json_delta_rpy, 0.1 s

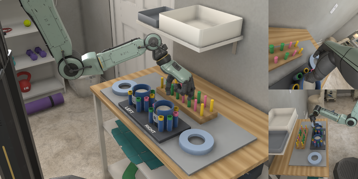R 624 -50 172, 0 0 -100, 77 -64 0, 54, tips 20 3 149, 19 99 150, 8 53 90, -13 48 80. Base. Camera 259 -1115 857, 13 85 -51, 98 -17 -4

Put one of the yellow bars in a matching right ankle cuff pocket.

{"arm": {"position": {"x": 6.7, "y": 0.0, "z": -1.1}, "rotation": {"roll": -0.6, "pitch": 0.1, "yaw": 2.6}, "grip": 0.37, "thumb": {"thumb_x": 0.0, "thumb_y": 3.0, "thumb_z": 0.7}, "index": {"index_x": 0.0, "index_y": -3.6, "index_z": 0.1}}}
